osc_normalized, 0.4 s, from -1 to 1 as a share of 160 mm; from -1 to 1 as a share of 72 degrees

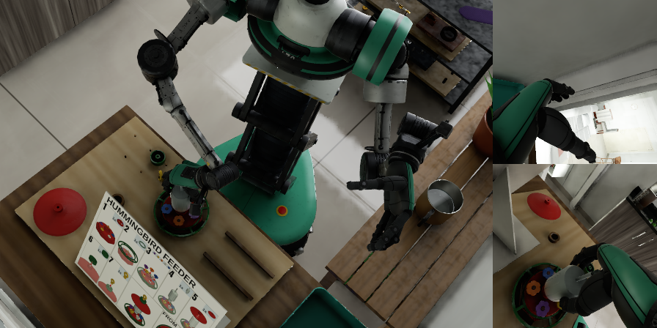R 476 -96 169, 1 0 -100, 1 -100 0, 54, tips 16 12 125, 24 81 126, 6 81 125, -10 43 56, -22 41 51. L 530 323 673, 83 -55 10, -55 -78 31, 96, tips 15 12 123, 21 -106 124, 4 -106 125, -13 -107 122, -28 -104 102. Base. Camera 1011 224 1628, -43 -13 -89, -47 88 10

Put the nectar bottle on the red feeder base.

[0.015, 0.000, 0.001, -0.001, 0.001, 0.612, -0.39, -0.004, -0.034, 0.000, 0.000, 0.034, 0.000, 0.000, 0.030, 0.000, 0.003, -0.007, 0.037, -0.001, -0.010, 0.030, 0.000, 0.000, 0.000, 0.000, 0.000, 0.000, -1.00, 0.000, 0.000, 0.000, 0.000, 0.000, 0.000, 0.000, 0.000, 0.000, 0.000, 0.000, 0.000, 0.000, 0.000, 0.000, 0.000, 0.000, 0.000]
